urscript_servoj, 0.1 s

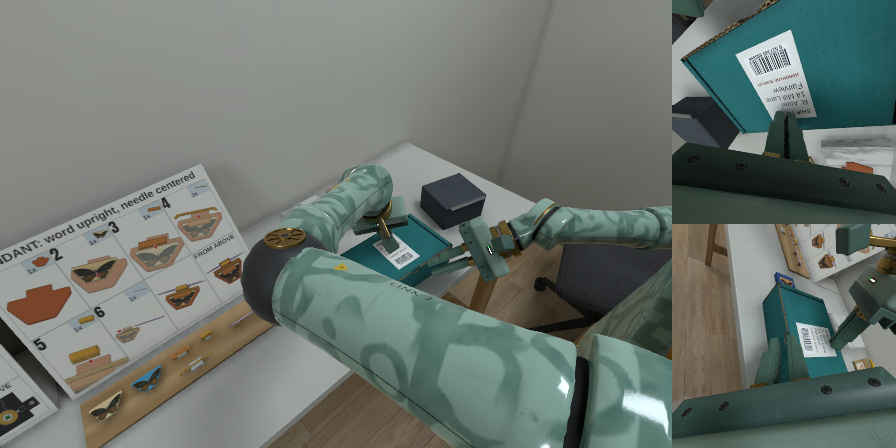R joints 15 28 -49 121 31 -51 148, 400 6 888, 55 68 -49, 71 -6 70, 10. L joints 87 19 -105 80 104 -56 38, 534 14 884, 13 -37 -92, 63 75 -21, 3. Torso joints 350. Base. Camera 160 382 1430, 61 -39 -69, -61 -79 -10
servoj([0.2571, 0.4835, -0.8595, 2.1126, 0.5418, -0.8868, 2.5756]) # right
rq_move(232) # right
servoj([1.5214, 0.3338, -1.8362, 1.3920, 1.8089, -0.9827, 0.6601]) # left
rq_move(249) # left
set_torso([0.350])
set_base([0.000, 0.000, 0.0000])

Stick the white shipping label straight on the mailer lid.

servoj([0.2709, 0.4792, -0.8861, 2.0209, 0.5914, -0.8121, 2.5309]) # right
servoj([1.5190, 0.3321, -1.8362, 1.3879, 1.8094, -0.9820, 0.6572]) # left
rq_move(240) # left
set_base([0.000, 0.000, -0.0001])
